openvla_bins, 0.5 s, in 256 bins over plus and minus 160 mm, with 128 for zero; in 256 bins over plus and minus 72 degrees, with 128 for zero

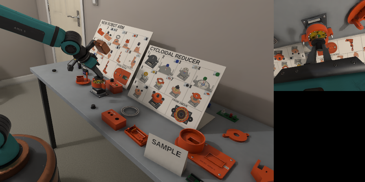R -202 -93 1019, 39 54 75, -68 -37 63, 21. Camera 508, 5 -89 -45

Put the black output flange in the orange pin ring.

127 131 130 128 128 127 0
